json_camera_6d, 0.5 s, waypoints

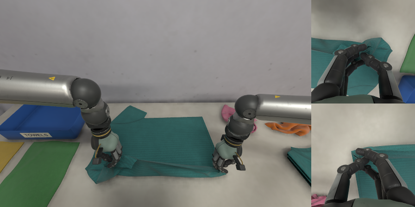R 290 274 556, -1 87 50, -100 0 -1, 0, tips 0 6 139, 23 -8 141, 0 18 151, -23 -8 141. L -178 222 503, 0 85 53, -100 1 -1, 0, tips 0 2 142, 23 -1 144, 0 -14 148, -23 -3 144. Base. Head 0 42. Camera 672, 0 -74 -67
{"right": {"position": [0.290, 0.274, 0.556], "rotation": [0.009, 0.497, -0.868, -1.000, -0.003, -0.012], "gripper": 0.000, "thumb": [0.000, 0.006, 0.139], "index": [0.023, -0.008, 0.141], "middle": [0.000, 0.018, 0.151], "ring": [-0.023, -0.008, 0.141]}, "left": {"position": [-0.178, 0.222, 0.503], "rotation": [0.008, 0.530, -0.848, -1.000, 0.006, -0.006], "gripper": 0.000, "thumb": [0.000, 0.002, 0.142], "index": [0.023, -0.001, 0.144], "middle": [0.000, -0.014, 0.148], "ring": [-0.023, -0.003, 0.144]}, "base": [0.000, 0.000, 0.000], "head": [-0.002, 0.734]}

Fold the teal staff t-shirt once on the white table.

{"right": {"position": [0.289, 0.271, 0.563], "rotation": [0.008, 0.460, -0.888, -1.000, -0.005, -0.012], "gripper": 0.000, "thumb": [0.000, 0.017, 0.131], "index": [0.023, -0.008, 0.141], "middle": [0.000, -0.011, 0.139], "ring": [-0.023, -0.009, 0.141]}, "left": {"position": [-0.178, 0.217, 0.519], "rotation": [0.007, 0.493, -0.870, -1.000, 0.005, -0.006], "gripper": 0.000, "thumb": [0.000, -0.014, 0.131], "index": [0.023, 0.004, 0.142], "middle": [0.000, 0.004, 0.141], "ring": [-0.023, 0.003, 0.142]}, "base": [0.000, 0.000, 0.000], "head": [-0.001, 0.734]}
